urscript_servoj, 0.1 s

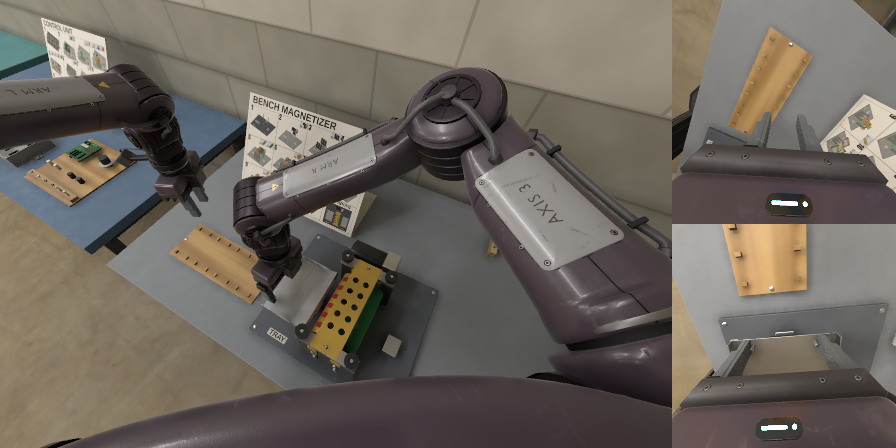R joints 97 -8 -121 84 -59 9 129, 417 80 904, 0 0 -100, 81 -59 0, 95. L joints 111 30 -133 74 -63 26 -148, 589 269 1002, 0 0 -100, 98 -19 0, 36. Torso joints 806. Base. Camera 131 -7 1508, 58 -7 -81, -12 -99 0
servoj([1.6868, -0.1329, -2.1132, 1.4658, -1.0212, 0.1638, 2.2476]) # right
rq_move(34) # right
servoj([1.9308, 0.5278, -2.3214, 1.2895, -1.1042, 0.4452, -2.5848]) # left
rq_move(171) # left
set_torso([0.806])
set_base([0.000, 0.000, 0.0000])

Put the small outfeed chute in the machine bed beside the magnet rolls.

servoj([1.6833, -0.1413, -2.1152, 1.4547, -1.0271, 0.1712, 2.2454]) # right
rq_move(57) # right
set_base([0.000, 0.000, -0.0002])
